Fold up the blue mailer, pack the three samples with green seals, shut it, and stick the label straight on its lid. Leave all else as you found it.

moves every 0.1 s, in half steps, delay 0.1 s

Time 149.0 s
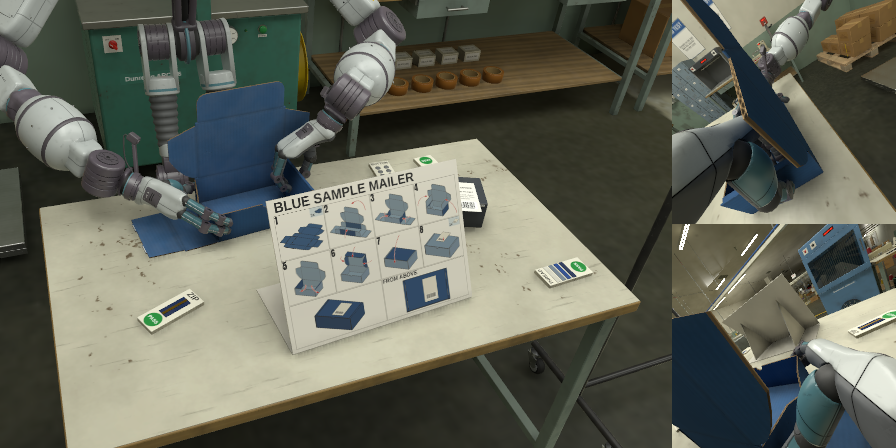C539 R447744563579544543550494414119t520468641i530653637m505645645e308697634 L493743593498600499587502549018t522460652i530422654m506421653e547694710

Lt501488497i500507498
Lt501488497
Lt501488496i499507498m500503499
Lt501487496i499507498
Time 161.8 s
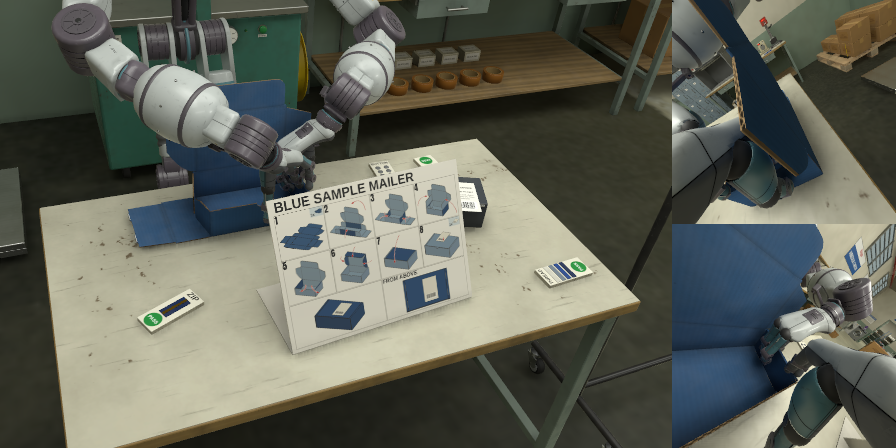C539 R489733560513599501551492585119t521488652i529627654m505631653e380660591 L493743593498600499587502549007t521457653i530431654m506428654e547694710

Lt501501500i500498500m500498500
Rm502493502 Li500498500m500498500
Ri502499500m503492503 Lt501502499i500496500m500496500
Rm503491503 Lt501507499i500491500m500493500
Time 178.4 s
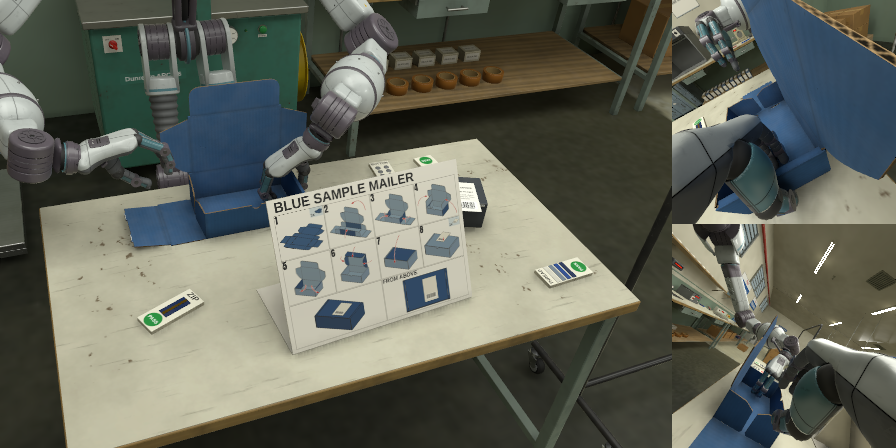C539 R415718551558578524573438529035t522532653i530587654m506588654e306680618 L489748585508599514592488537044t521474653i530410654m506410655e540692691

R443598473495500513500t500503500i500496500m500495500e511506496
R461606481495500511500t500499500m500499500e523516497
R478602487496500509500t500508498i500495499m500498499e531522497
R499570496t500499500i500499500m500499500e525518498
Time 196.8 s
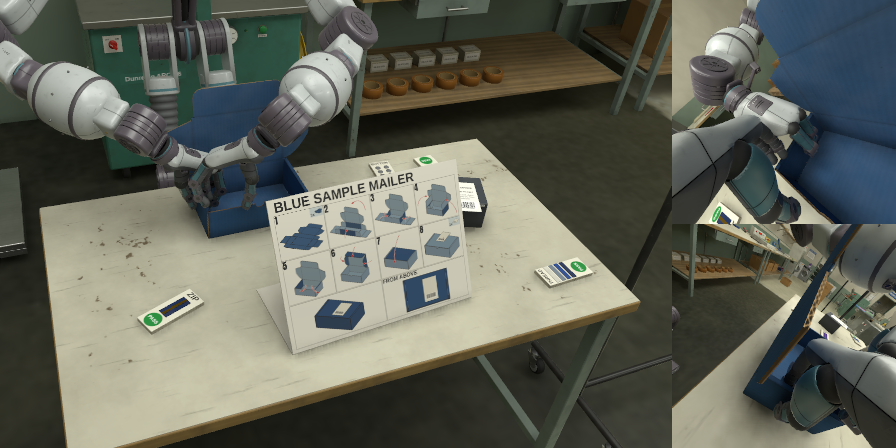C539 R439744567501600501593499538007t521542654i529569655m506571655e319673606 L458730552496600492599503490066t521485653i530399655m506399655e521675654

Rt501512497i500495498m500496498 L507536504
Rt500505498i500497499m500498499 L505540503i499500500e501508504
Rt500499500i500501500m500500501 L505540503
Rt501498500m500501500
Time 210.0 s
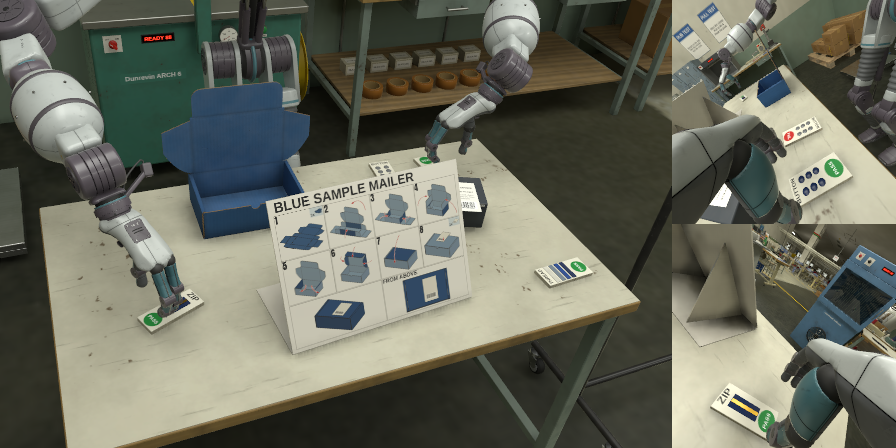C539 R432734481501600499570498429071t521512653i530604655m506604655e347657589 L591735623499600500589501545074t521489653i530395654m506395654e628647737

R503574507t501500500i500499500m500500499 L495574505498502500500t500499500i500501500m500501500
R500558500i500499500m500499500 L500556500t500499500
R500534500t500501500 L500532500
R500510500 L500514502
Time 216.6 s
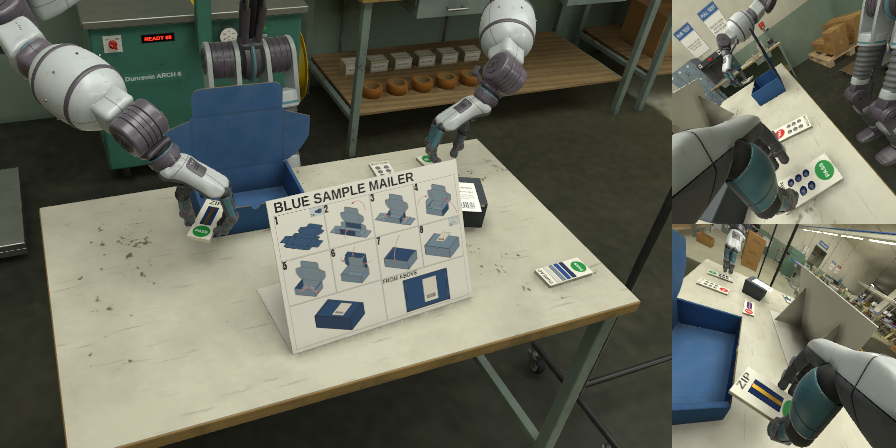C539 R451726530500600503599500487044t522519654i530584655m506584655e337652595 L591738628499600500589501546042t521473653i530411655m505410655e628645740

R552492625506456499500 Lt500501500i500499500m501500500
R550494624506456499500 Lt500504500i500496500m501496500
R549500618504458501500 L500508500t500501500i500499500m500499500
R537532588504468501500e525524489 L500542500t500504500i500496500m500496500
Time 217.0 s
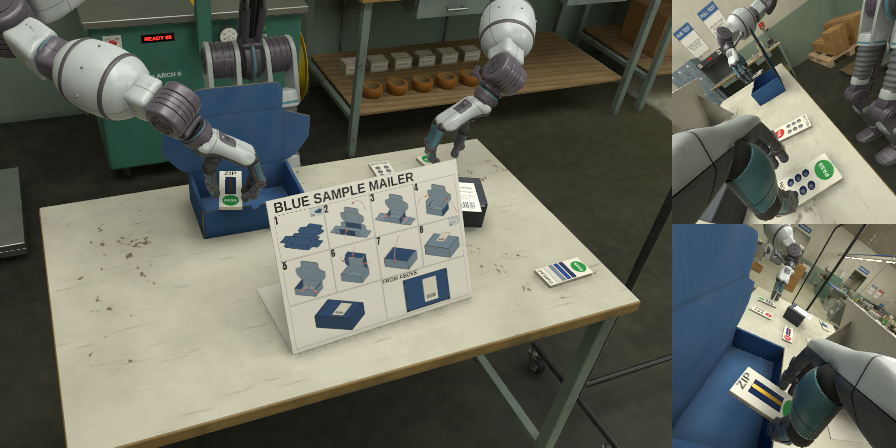C539 R462725556499600505598500519044t522519654i530584655m506584655e339655595 L591738628499600500589501546047t521476653i530407655m506408655e628645740

R523566554504480501500 L500574502t500501500i500499500m500499500
R509580525 L500570502t501505500i500497500m500496500
R503574507502498498500 L500540498t501507500i500494500m500494500
R500568500 L500520500t500511500i500491500m500491500
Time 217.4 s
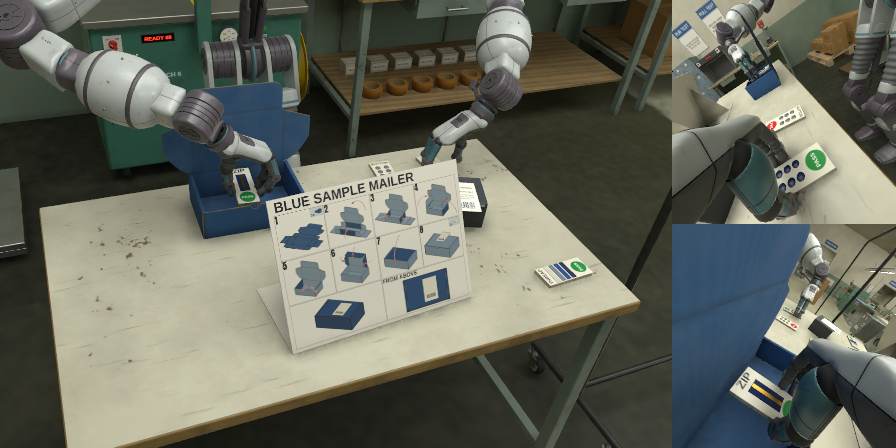C539 R467736569497600506594501534044t522519654i530584655m506584655e343662594 L591750628498600500589502546054t522479653i530404655m506404655e626652738

R500566502 Lt498514500i500492500m500491500
R504546501 Lt498515500i500493500m500491500
R504526499t500515498i500491498m500495498 Lt498515500i500494500m500492500
R503510497t500505500i500497500m500498500 Lt498516500
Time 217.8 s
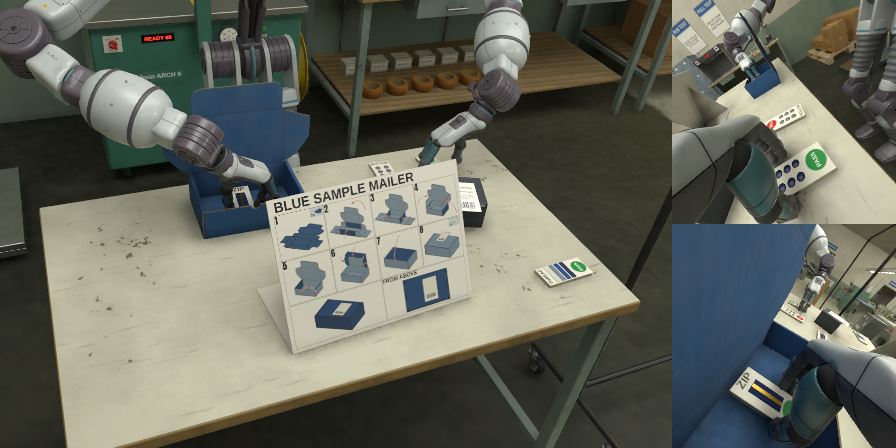C539 R467749570498600507594500535044t522519654i530584655m506584655e346667596 L590750627500600500589500547065t522482653i530396655m506397654e626652738

Rt500499500i500501500m500501501 Lt498515500m500495500
Lt499513500
Ri500501500m500502501 Lm500498501
Rt499500500i500501500m500503501 Lt500504500i500499500m500498501
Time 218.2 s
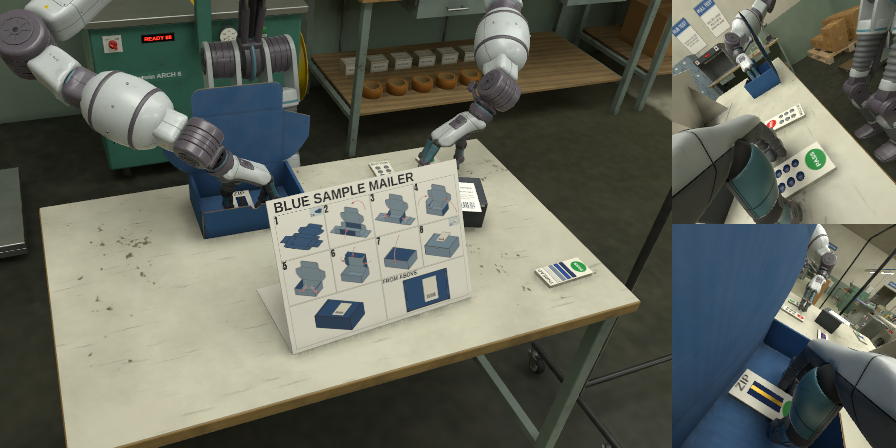C539 R467749570498600507594499534047t522516654i530585655m506583654e346668596 L591750628500600500588500547078t521491653i530394655m506391654e626652738

Rt500498500i500503500m500506501 Lt501492500i500504500m500502500
Rt500495500i500508500m500513501 Lt501483500i500508500m500504500
Rt499492500i500513500m500517501 Lt501478499i500512500m500507500
Rt499490499i500513500m499520501
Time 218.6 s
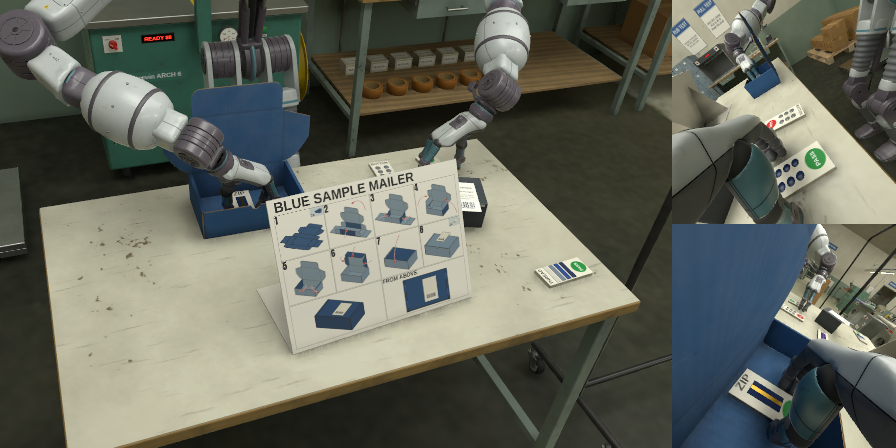C539 R467749570498600507594500534051t522515654i530588655m507586654e346668596 L591750628500600500589500547080t521493653i530394654m506392654e626652738

Rt499492499m499521500 Lt501483499i500508500m500504500
Rt500498499m499519500 Lt501493500i500504500
R502494498t500505500i500499500m500505501 Lt501498500i500501500
R502448498t500509501m500497502e492474490 Lt500501500i500499500m500499500
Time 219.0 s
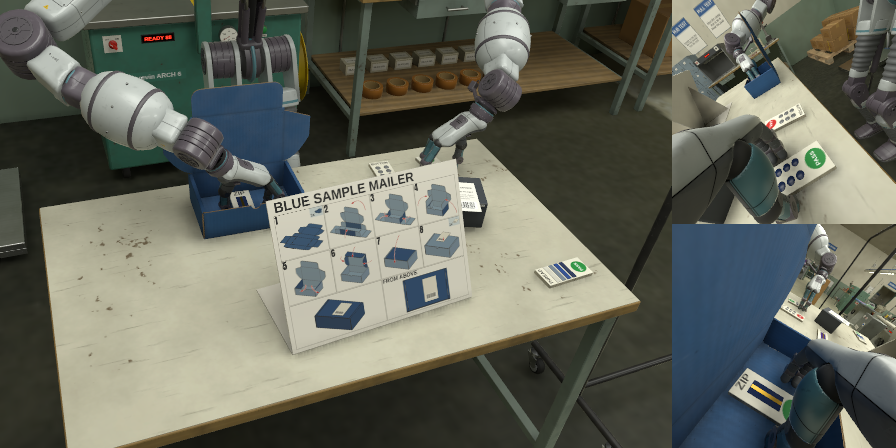C539 R467750570498600507594499534077t521506653i530601655m506606653e346668596 L591750628500600500589500546062t521482653i530399655m506398654e626652738

R500398498t500509501i500496500m500492501e483452486 Lt500503500i500498500m500498500
R489380493t500506500m500491500 Lt500504500i500497500
R470396489t500504500i500496500m500495500 Lt500504501
R440426474t500503500i500496500m500495500 Lt500505501i500497500m500499500
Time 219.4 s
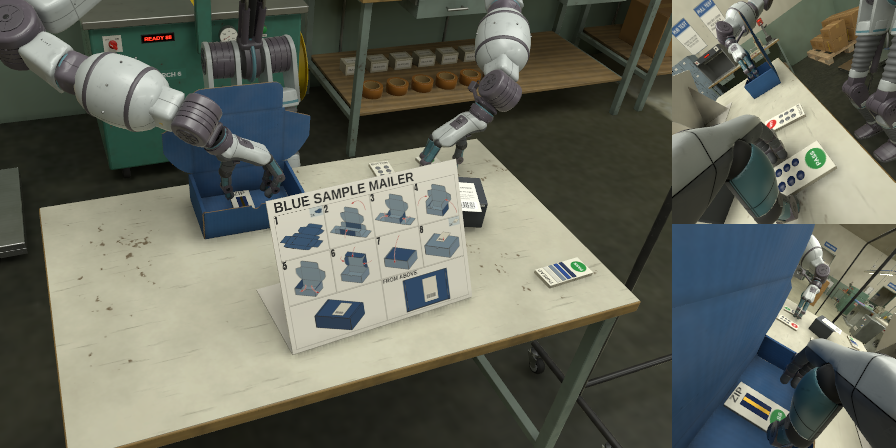C539 R466733569498600506594500534064t521515653i530598655m506602655e342660594 L591750628499600500589500546063t522482652i530399654m506397654e626652738

R410452463t500504500m500495500 Lt500506501
R391470455t500504500 Li500497500
R384478453500500500500t500499500m500499500e440440540
R380482452t500504499i500496499m500499499 Lm500499500
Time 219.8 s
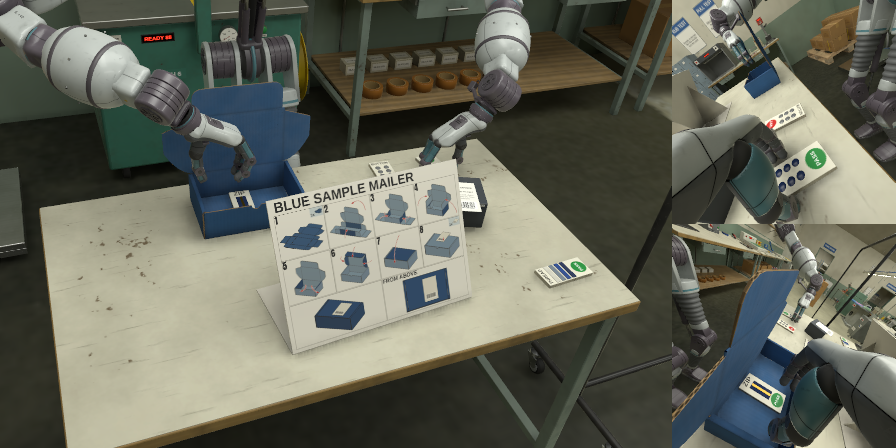C539 R449720563498600506594500534054t521520653i530594655m506595654e331649600 L591750628500600500589500546064t522483653i530399654m506396654e626652738

R380480452500500502500t500501500i500500499m500499500 Li500497500
R382482453t500503500i500499500
R389482454t500501500i500502500
R430490472 Lt500506501
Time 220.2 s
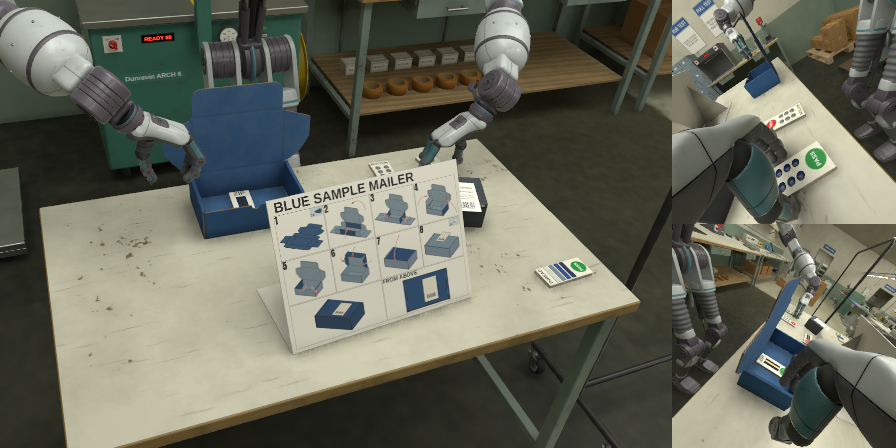C539 R422716553499600505594500535051t521522653i530593654m506594654e320637609 L591750628500600500589500546065t522483653i530398654m506396654e626652738

Ri500501500 Lm500499501
R504502499
hold
R504500499
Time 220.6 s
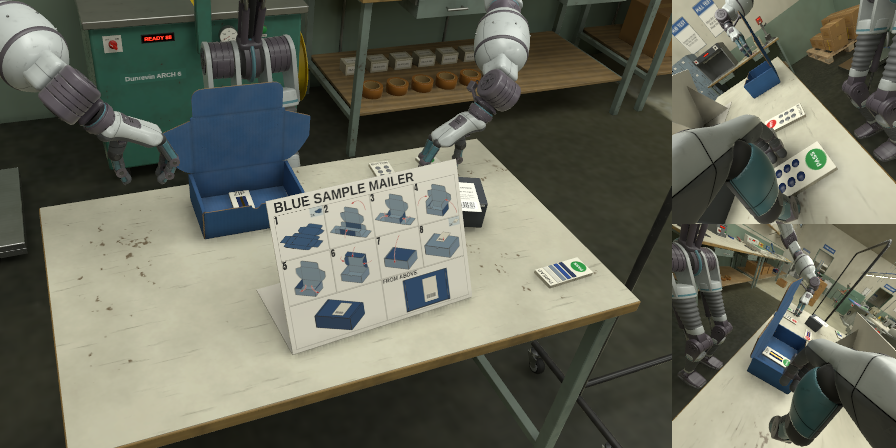C539 R413715549498600506594500535051t521523653i530594654m506594654e318634612 L591750627500600500589500546067t522483653i530396654m506396654e626652738

hold
hold
R505500497
hold
hold
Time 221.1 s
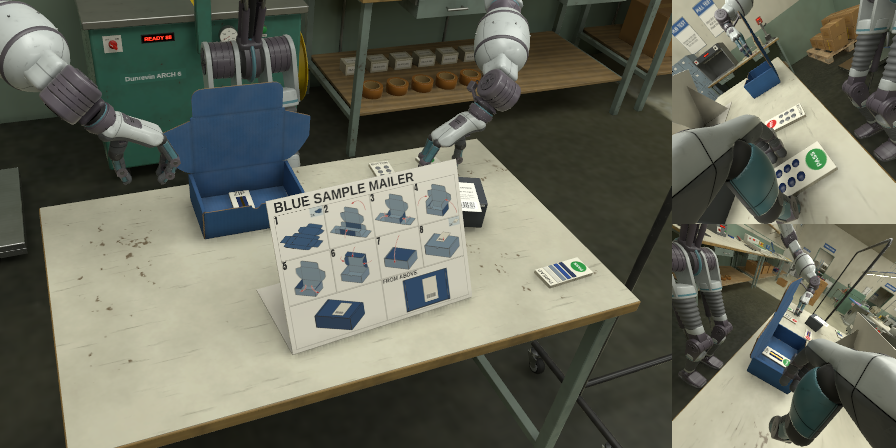C539 R413714549498600506594500534051t521523653i530594654m506594654e318635611 L591750627500600500589500546067t522483653i530396654m506396654e626652738

hold
L503516503t500505500
L503514503t499500500i500502500m500502500
Lt500496500i500506500m500505500
Lt500493500i500509500m500509500
L503512503t500490500i500511500m500511500
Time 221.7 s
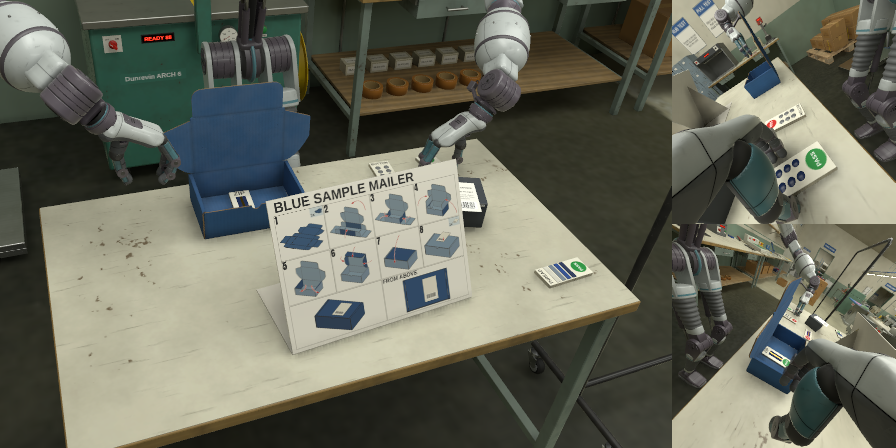C539 R414714549498600506594500535051t521523653i530594654m506594654e318635611 L591750627500600500589500546065t522483653i530398654m506397654e626652738

Lt500490500i500511500m500512500
Lt500490500i500512500m500511500
Lt500501500i500499500m500499500
Lt500494499i500502499m500499499
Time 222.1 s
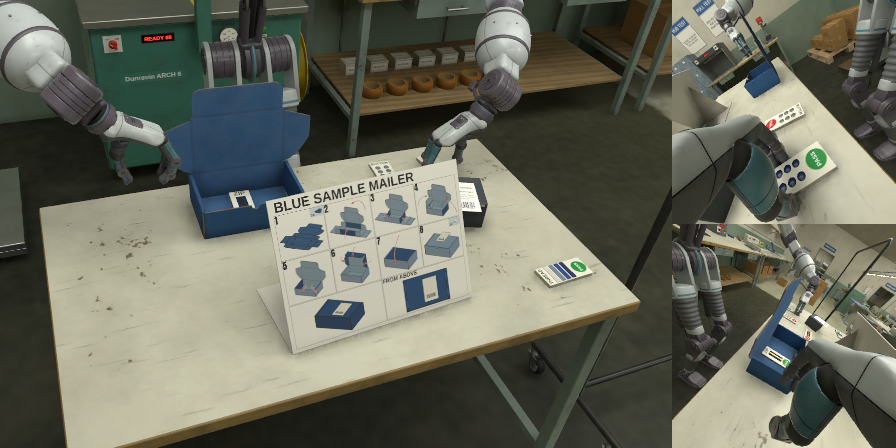C539 R414714549498600506594500535051t521523653i530594654m506594654e318635611 L591750628500600500589500546051t522480654i530408655m506409655e626652738

R502502500 Lt501487498i500505499m500500499
Lt501483498i500509499m500504499
Lt501483498
L500506502t501482497i500511498m500506499
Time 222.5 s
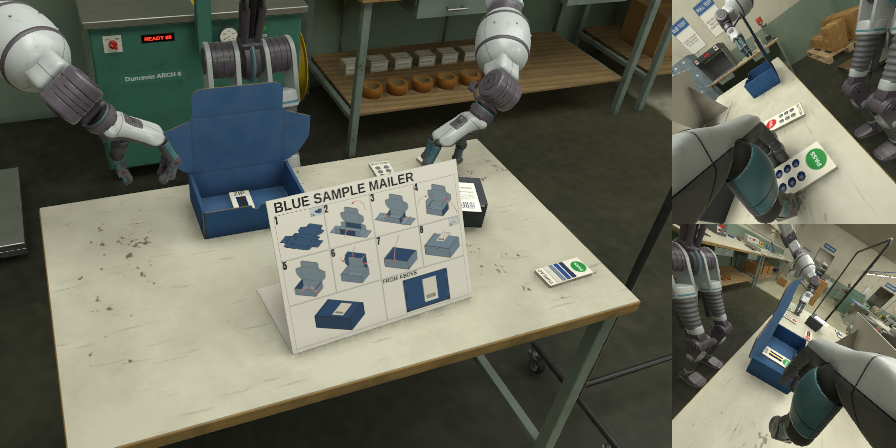C539 R414714549498600506594500535051t521523653i530594654m506594654e318635611 L591750628500600500589500546051t522479653i530408654m506408654e626652738

L498500502
L498490500m500506499
L500478500
L502456500
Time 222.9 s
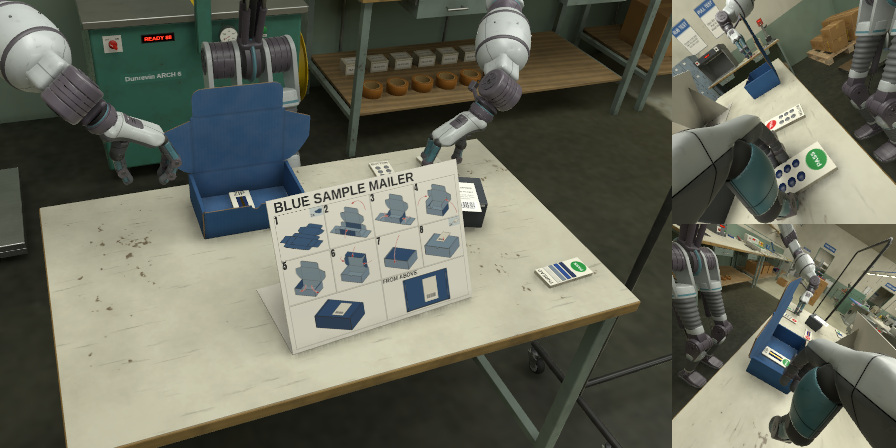C539 R414715549498600506594500534051t521523653i530594654m506594654e318635611 L591749628499600500589501546050t521479653i530409654m506408654e626651738

L500446500
L500460500
hold
hold
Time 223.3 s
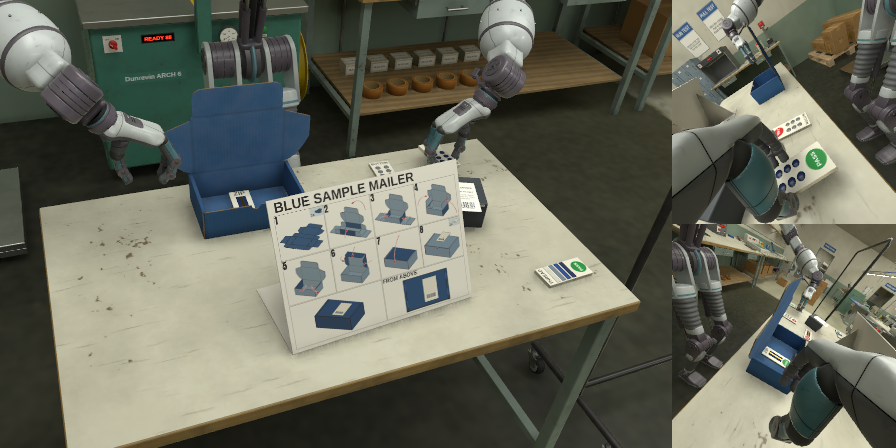C539 R414714549498600506594500534051t521523653i530594654m506594654e318635611 L591740628499600499589501546049t521479653i530409654m506408654e628646740

hold
L485460493
L466424480502502500500
L434430458502504500500e503510468
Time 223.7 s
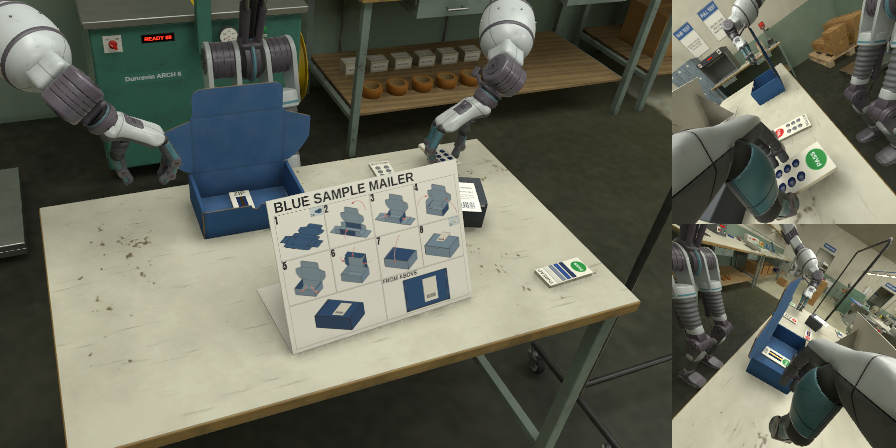C539 R414715549498600506594500535051t521523653i530594654m506594654e318635611 L590737627499600500589501546049t521479653i530409654m506408654e628645740

L405466441502504500500
L388484432502504500500
L386486431502504502500
L386484431
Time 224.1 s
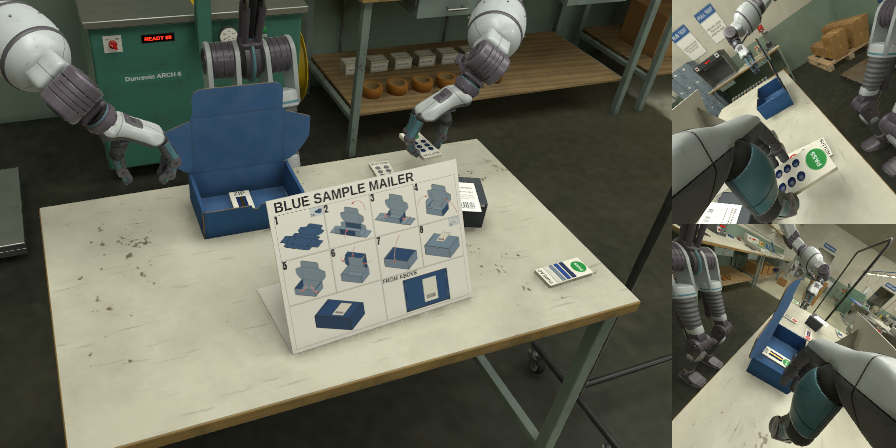C539 R414715549498600506594500534051t521523653i530594654m506594654e318635611 L572727616499600501590501544049t521479653i530409654m506408654e627653730

L386484431500502500500
L384484431500504500500e469560394
L384486433502504500500
L383490437
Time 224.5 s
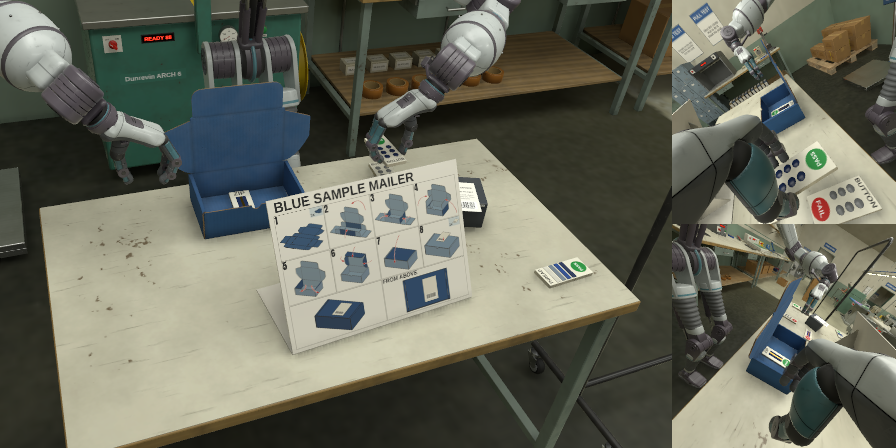C539 R414714549498600506594500535051t521523653i530594654m506594654e318635611 L548723602498600502591501542049t521479653i530409654m506408654e622668709

L379496444500502502500
L376498451500504502500
L375500453500504500500
L373502453500504500500
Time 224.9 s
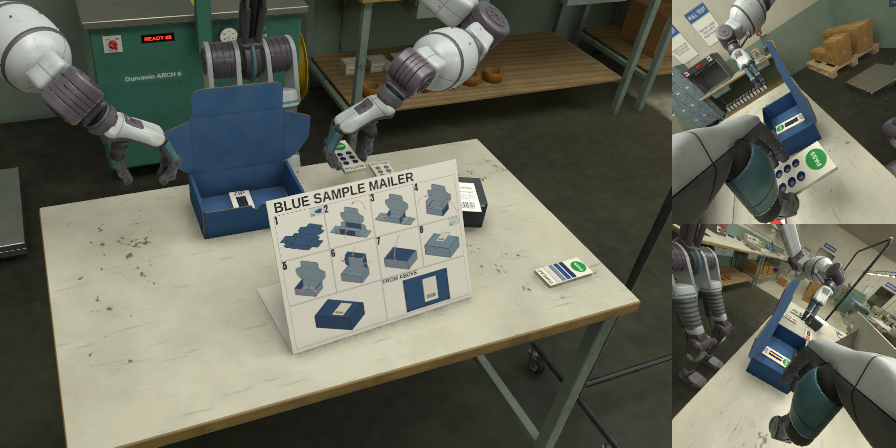C539 R414715549498600506594500535051t521523653i530594654m506594654e318635611 L522722589498600503592501540049t521479653i530409654m506408654e611679687

L373502453
L376502451500504502500e425526405
L375502453t503482497
L377502454500502500500
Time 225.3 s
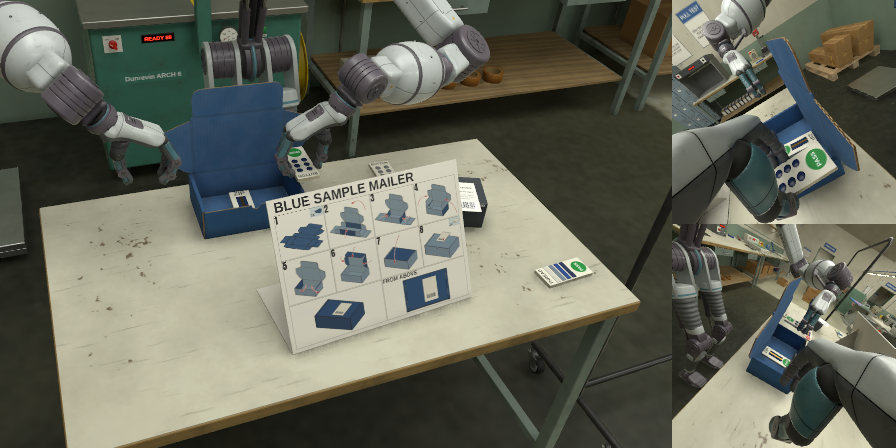C539 R414715549498600506594500535051t521523653i530594654m506594654e318635611 L495722579498600504593500537049t521479653i530409654m506408654e595687665

L383510457502502500500
L411540467500502502500
L445572479498502502500
L477578493
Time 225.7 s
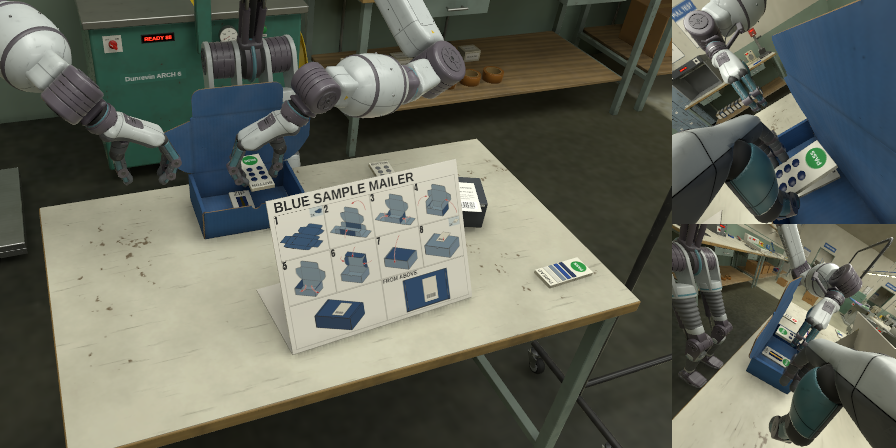C539 R414715549498600506594500535051t521523653i530594654m506594654e318635611 L471726570498600506593499536049t523478653i530408654m506408654e578691649

L496564499t501483497i499511498
L504558501
L504554501
L502540500
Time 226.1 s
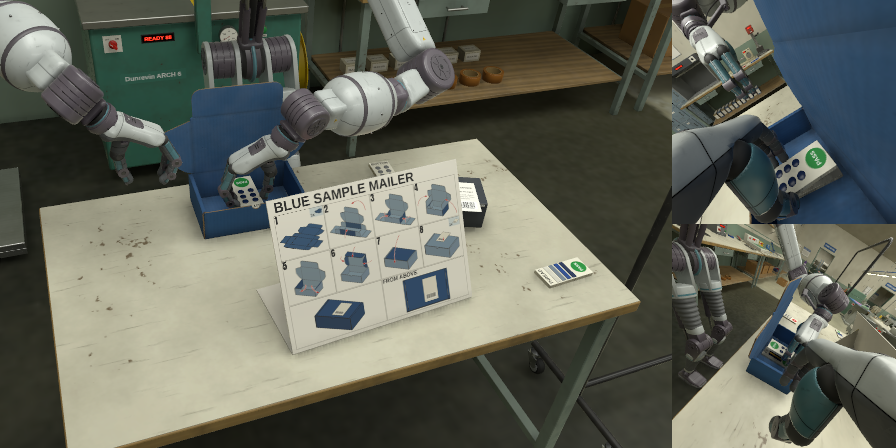C539 R414714549498600506594500535051t521523653i530594654m506594654e318635611 L468740569498600505594500535049t523478653i530408654m506409654e573697652

L500526500500500500500t500487499i500508499m500505499
L500512500t500496500i500503500m500502500
R500500500 Lt500501500i500499500m500499500
hold
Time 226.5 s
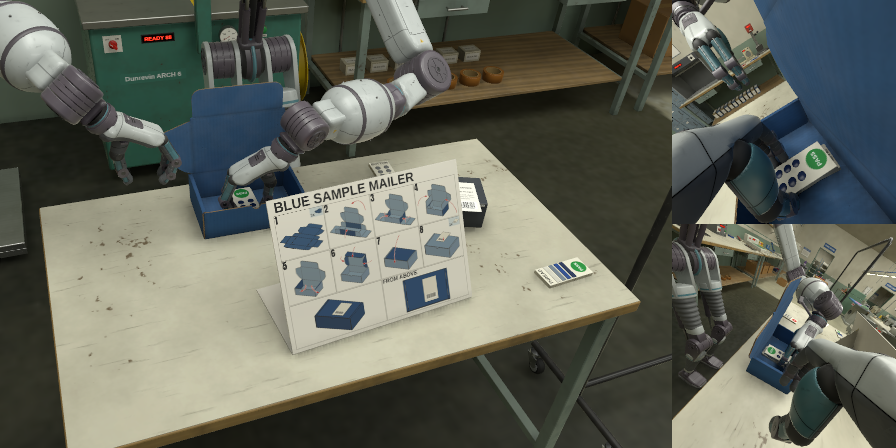C539 R414714549498600506594500534051t521523653i530594654m506594654e318635611 L468746569498600505594500535050t522479653i530408655m506409654e572698653

Li500499500m500498501
Lt500500499i500499500m500498501
Lt500502500i500497500m500495501
Lt500506500i500493500m500489500
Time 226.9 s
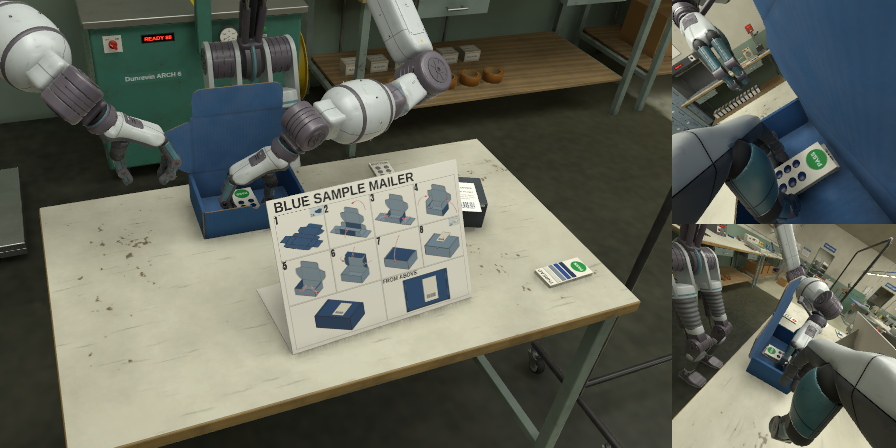C539 R414715549498600506594500535051t521523653i530594654m506594654e318635611 L468746569498600505594501535053t522481653i530406655m506408654e572699653

Lt499508500i500492500m500486500
Lt499504500m500490500
Lt499501500m500498500
Lm500502500
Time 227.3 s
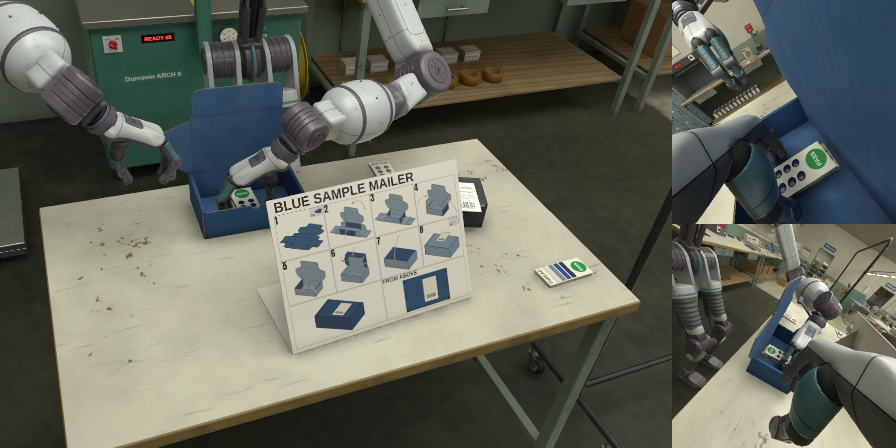C539 R414715549498600506594500534051t521523653i530594654m506594654e318635611 L468747569498600505594500535070t522488653i530398655m506395654e572699653

L502490500t500500501i500498500m500501500
L502444500t500502500i500497500m500498500
L502402500m500498500
L500422498
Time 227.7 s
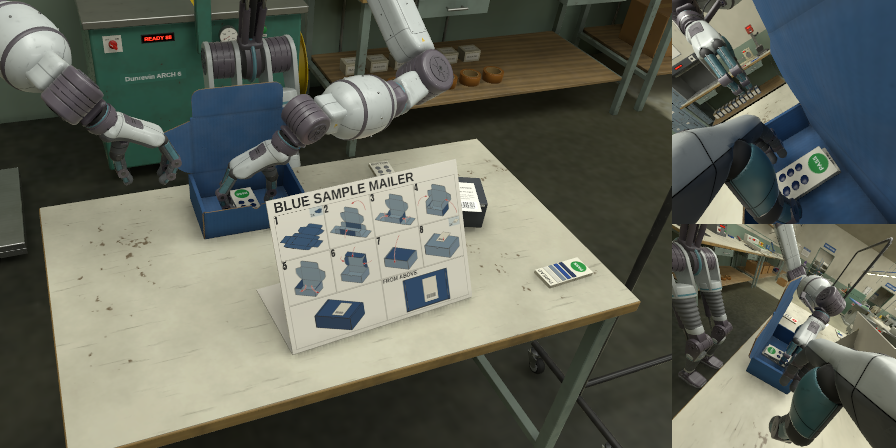C539 R414715549498600506594500535051t521523653i530594654m506594654e318635611 L468739569498600505594500535072t521488653i530396655m506396654e573698652

L500472502
hold
L500500498
hold
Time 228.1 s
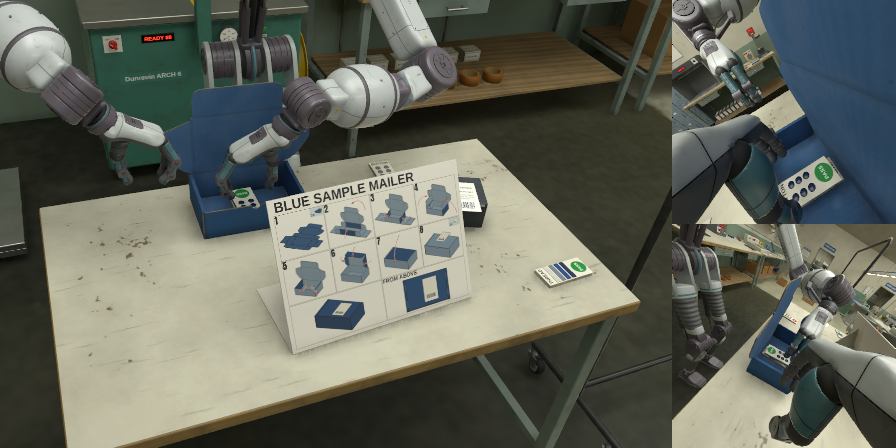C539 R414715549498600506594500534051t521523653i530594654m506594654e318635611 L468732569498600505594500535073t521489653i530395655m506395654e574694650

hold
L523468509500494500500t500503500i500497500m500497500
L549440519500488500500t500501500i500499500m500499500e551474518
L585446532500480500500t500504500i500496500m500496500e575474548
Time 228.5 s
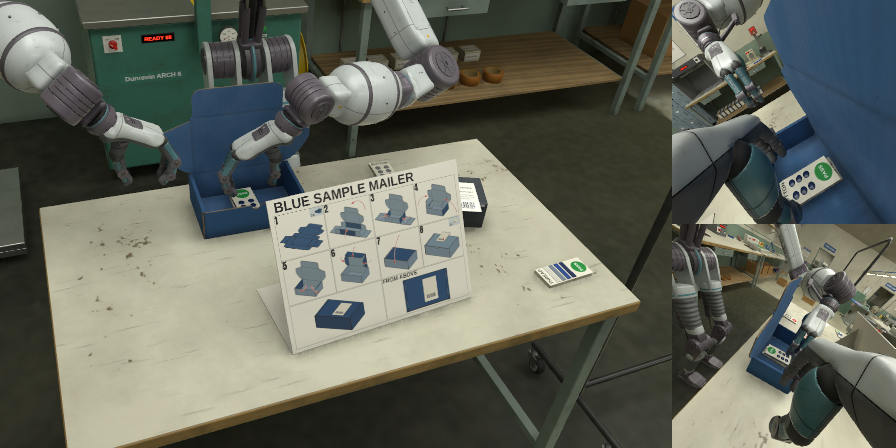C539 R414715549498600506594500535051t521523653i530594654m506594654e318635611 L471728570498600505592500538076t521490653i530394655m506394654e576694651

L611478544500474498500t500504500i500496500m500496500
L624494549500470498500
L628496550500470500500
L628498550500470500500
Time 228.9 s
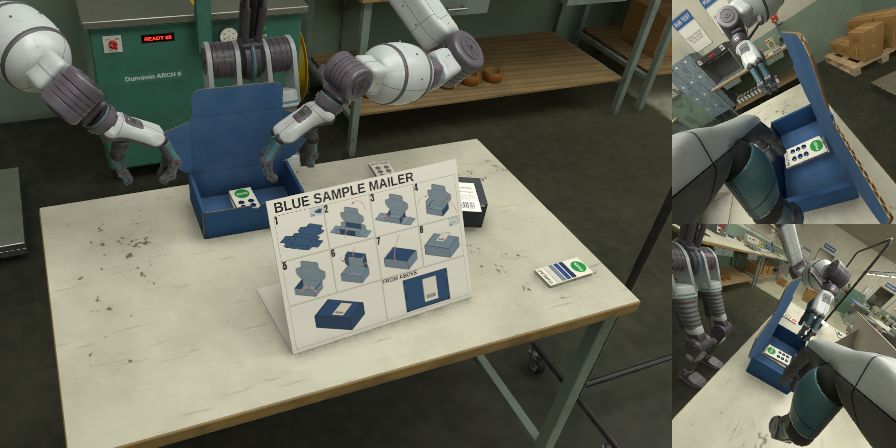C539 R414715549498600506594500535051t521523653i530594654m506594654e318635611 L495722579498600504583500555083t521494653i530390655m506390654e593690666

L628500550500470498500
L627500547500470498500
L628500543500470498500
L627502529500470498500
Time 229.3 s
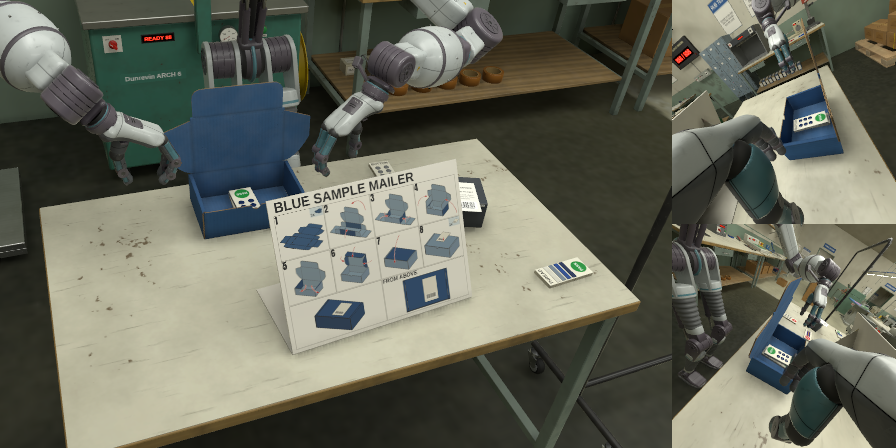C539 R414715549498600506594500534051t521523653i530594654m506594654e318635611 L522722589497600503569500572084t521494653i530390655m506390654e609683691

L626504506500470498500
L624508477500470498500
L623510454500470498500
L622512444500470498500
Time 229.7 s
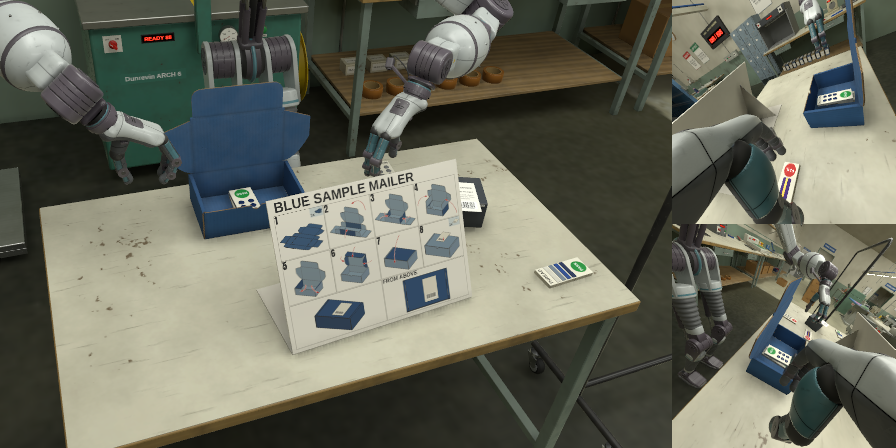C539 R414714549498600506594500534051t521523653i530594654m506594654e318635611 L549723588497600502551500586084t521494653i530390655m506390654e618674708

L622514442500468498500
L624512440498468498500e506488491
L622512440498470498500
L622510440499470496500
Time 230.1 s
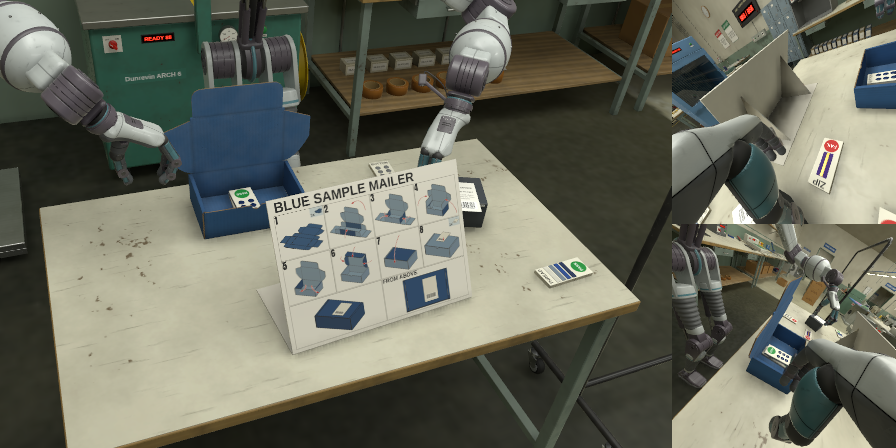C539 R414715549498600506594500534051t521523653i530594654m506594654e318635611 L576725576497600502530499595084t521494653i530390655m506390654e620671708

L622512440499470496500
L623510438497468495500
L622512440498468498500
L622512440498470498500
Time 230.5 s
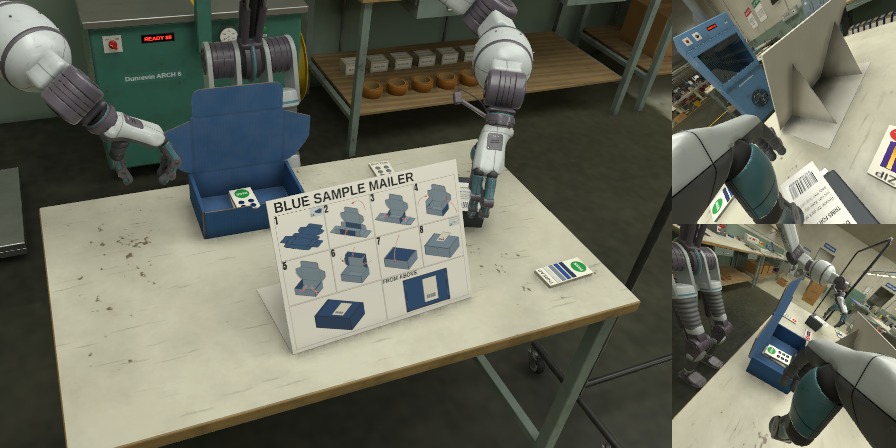C539 R414715549498600506594500534051t521523653i530594654m506594654e318635611 L602728564498600501508499600084t521494653i530390655m506390654e619672703

L623510438497470495500
L620512439499468496500
L620512439499468496500
L621512437499470496500e484492427
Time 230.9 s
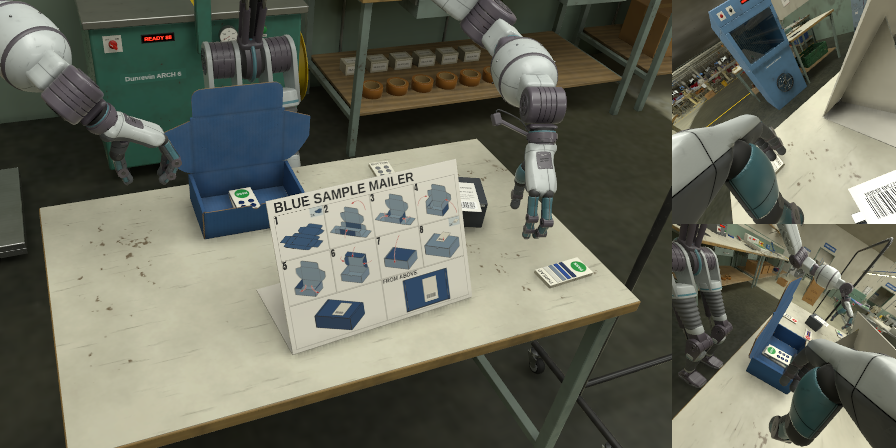C539 R414715549498600506594500535051t521523653i530594654m506594654e318635611 L628730551498600501485499599084t521494653i530390655m506390654e616673692

L621512437499470496500
L623510438497468495500
L614510442497470495500
L570506463499482496500
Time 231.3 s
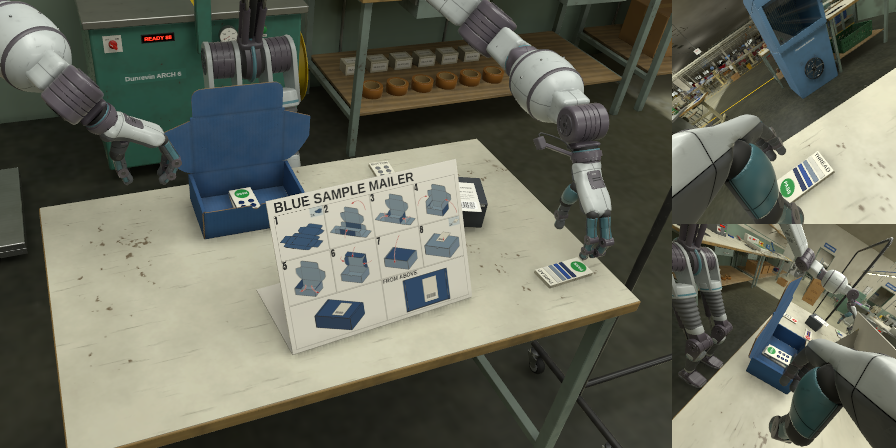C539 R414714549498600506594500535051t521523653i530594654m506594654e318635611 L655732539498600499463500593084t521494653i530390655m506390654e612671674

hold
hold
hold
hold
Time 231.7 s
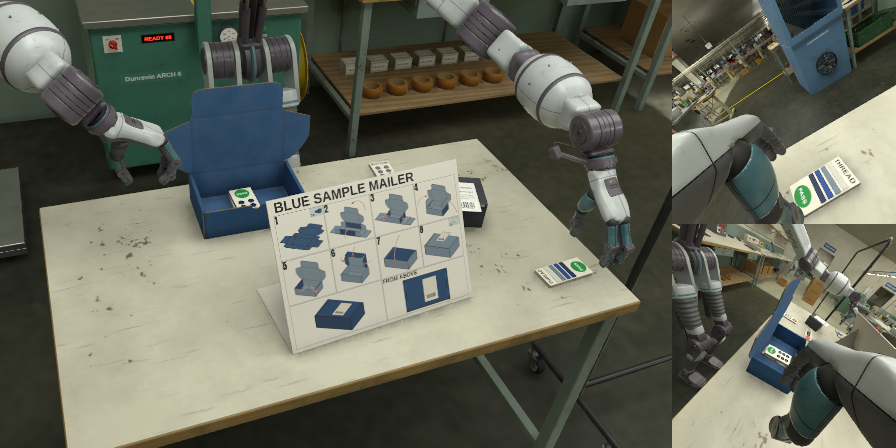C539 R414715549498600506594500535051t521523653i530594654m506594654e318635611 L660732536500600499458501591084t521494653i530390655m506390654e609668666

hold
L501502496
L501502494
hold
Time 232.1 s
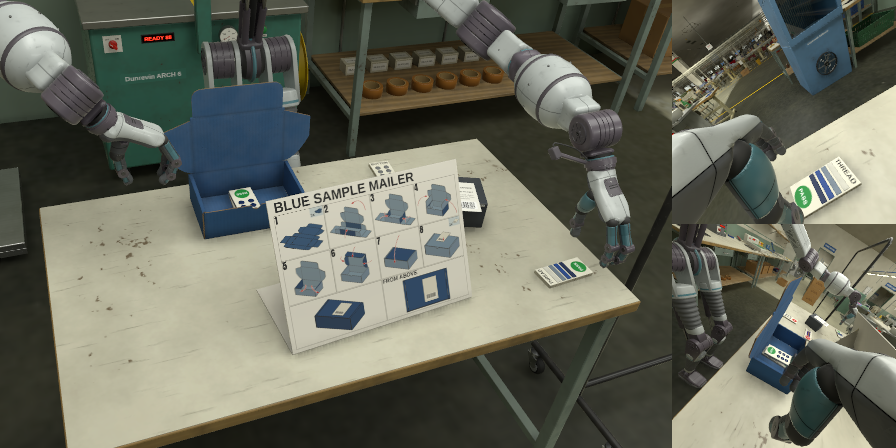C539 R414715549498600506594500535051t521523653i530594654m506594654e318635611 L661733535500600499458501591084t521494653i530390655m506390654e609669666

hold
hold
L479524503t500498500
L462550506t500494500i500503500m500502500
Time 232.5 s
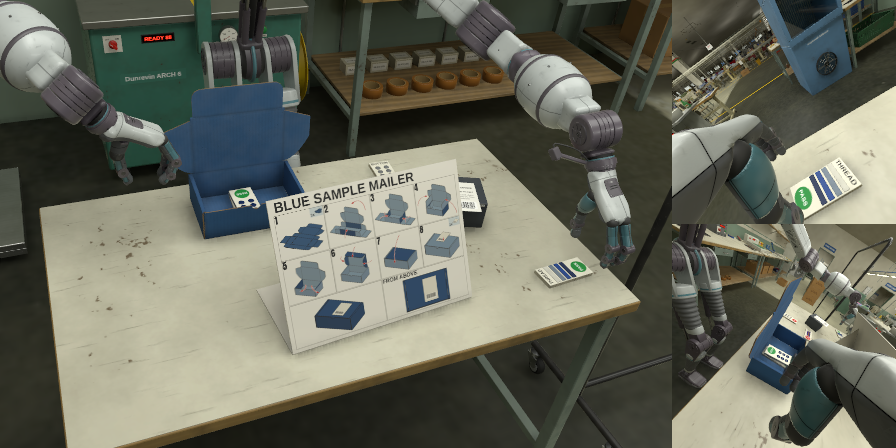C539 R414715549498600506594500535051t521523653i530594654m506594654e318635611 L660733535500600499458501591084t521494653i530390655m506390654e609668665

L468580505t500497500i500501500
L487584501t500497500i500504500m500505500
L498568502t500496500m500502500
L500538500t500499500i500501500
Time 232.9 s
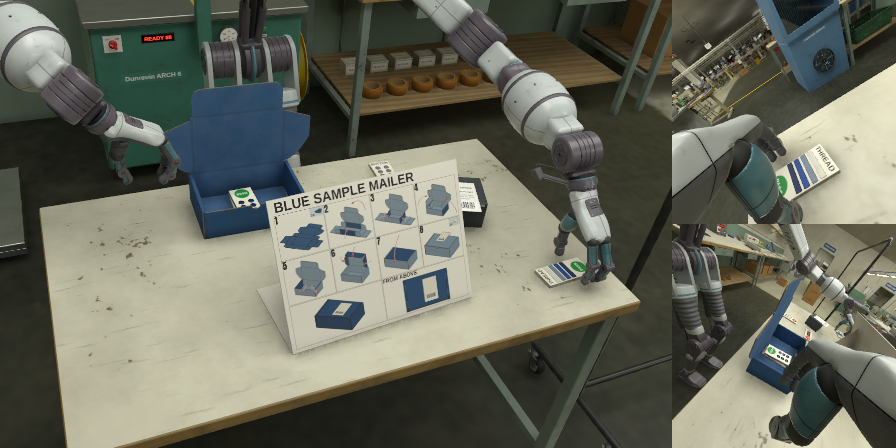C539 R414715549498600506594500534051t521523653i530594654m506594654e318635611 L655749536500600499459501591077t521490653i530393655m506393654e605675665

L502518500t500497500i500501500m500500501
L502518502t500491500i500504500m500502500
Lt501485500i500508500m500504500
Lt501481500i500511500m500507500
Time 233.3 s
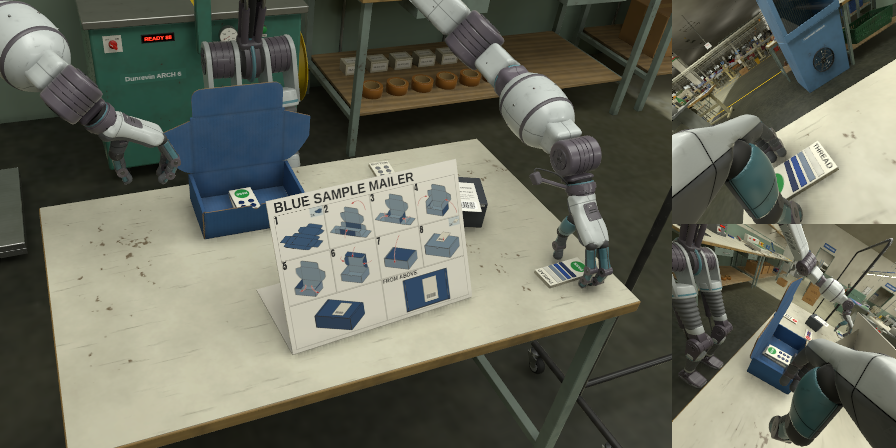C539 R413715550498600506594500535051t521523653i530594654m506594654e318635611 L655750536500600499458501591075t521490653i530395655m506393654e604675664

Lt501480499i500510500
L502514500t501482498i500510499m500506499
L502506498t501483498i500510499m500506499
L502496500t501487499i500511499m500507500
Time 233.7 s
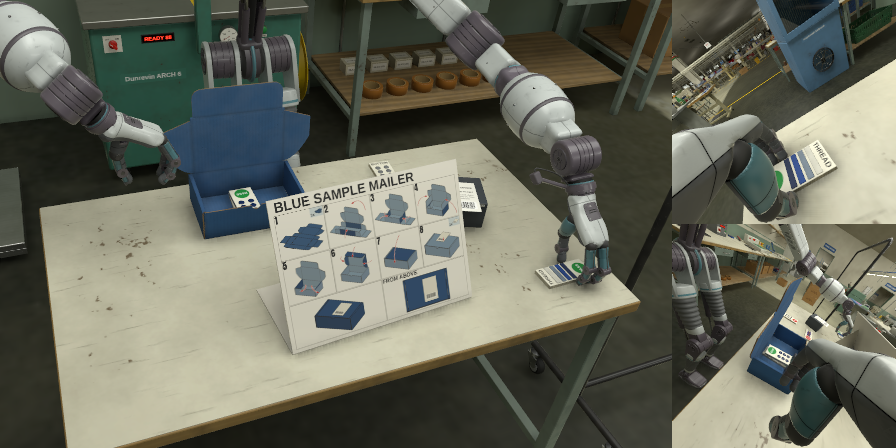C539 R414715549498600506594500534051t521523653i530594654m506594654e318635611 L655750536500600499458500591053t521476652i530403654m506401654e604675664

L502484500t501488499m500506500e510490510
L502466500t501487498i500511499m500507500
L500444498t501485497m500507499
L500452502
